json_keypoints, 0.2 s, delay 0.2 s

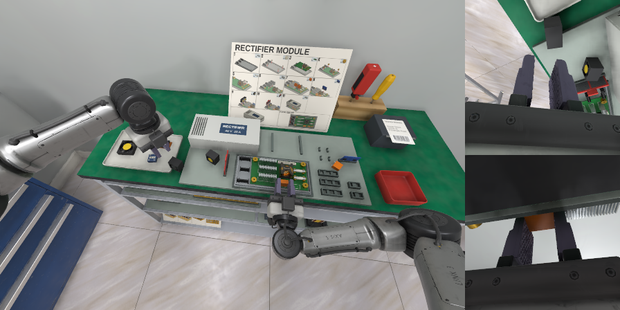R 452 -190 53, 98 -21 2, 21 98 0, 28. L 556 180 151, 0 0 -100, 64 -76 0, 21. Camera 230 -6 585, 55 -5 -84, -9 -100 0
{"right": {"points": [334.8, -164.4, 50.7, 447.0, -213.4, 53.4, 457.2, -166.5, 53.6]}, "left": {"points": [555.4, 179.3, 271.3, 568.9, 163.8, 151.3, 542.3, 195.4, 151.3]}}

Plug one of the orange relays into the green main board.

{"right": {"points": [334.8, -164.4, 47.2, 449.9, -199.9, 49.5, 454.2, -180.0, 49.5]}, "left": {"points": [555.2, 179.0, 271.3, 568.8, 163.5, 151.3, 542.2, 195.1, 151.3]}}
